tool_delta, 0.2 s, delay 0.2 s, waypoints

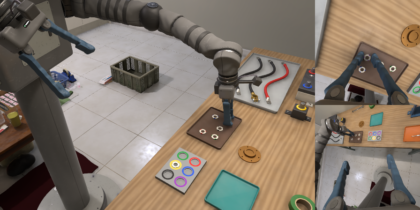R -197 279 511, 59 79 15, -28 38 -88, 124. L 258 592 695, 16 99 -6, -37 0 -93, 25. Camera 613, -1 60 80, 100 1 0

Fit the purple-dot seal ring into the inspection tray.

L502500501499496500500
